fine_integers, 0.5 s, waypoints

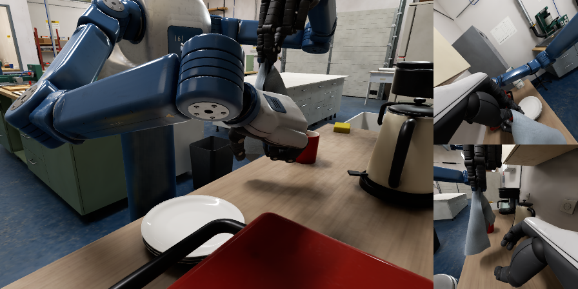R 701 -288 152, -45 42 -79, 50 85 17, 55, tips 21 28 177, 34 104 179, 9 105 178, -14 57 94, -30 56 84. L 647 -172 338, 2 -34 -94, -6 94 -34, 0, tips 21 -61 176, 36 -72 179, 9 -71 177, -15 -61 79, -31 -59 72. Camera 989 -747 344, -62 71 -32, 75 66 0
70133,-28846,15230,-5923,-24632,-4264,5512,2088,2812,17693,3414,10423,17857,909,10485,17809,-1373,5698,9355,-3049,5591,8427,64667,-17236,33811,-1060,30788,-5462,0,2095,-6121,17615,3624,-7234,17872,942,-7085,17699,-1463,-6082,7938,-3120,-5913,7212

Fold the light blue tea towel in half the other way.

70125,-28854,15237,-5925,-24628,-4263,5500,2096,2796,17694,3412,10424,17855,908,10422,17805,-1375,5699,9361,-3026,5592,8434,64682,-17218,33813,-1060,30794,-5459,0,2553,-9251,16200,2934,-5447,17094,732,-5674,16951,-1498,-6128,7902,-3017,-5846,7296
